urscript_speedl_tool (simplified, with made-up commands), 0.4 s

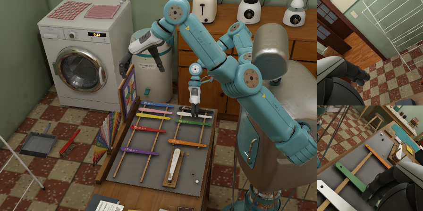R 147 1178 1371, 1 100 -4, -21 -4 -98, 27, tips 15 25 125, 24 68 125, 6 68 125. L -72 589 892, 0 100 0, 99 0 12, 96, tips 15 12 123, 21 -106 124, 4 -106 125. Base. Camera 1225, -3 63 77, 100 4 0

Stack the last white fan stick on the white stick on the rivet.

right: speedl(in_tool([0.003, -0.005, 0.009, 0.00, 0.00, 0.00]), a=5)
right: rq_move(182)
right: set_thumb([0.000, 0.000, 0.000])
right: set_index([0.000, 0.000, 0.000])
right: set_middle([0.000, 0.000, 0.000])
left: speedl(in_tool([0.000, 0.000, 0.000, 0.00, 0.00, 0.00]), a=5)
left: rq_move(0)
left: set_thumb([0.000, 0.000, 0.000])
left: set_index([0.000, 0.000, 0.000])
left: set_middle([0.000, 0.000, 0.000])
set_base([0.000, 0.000, 0.000])
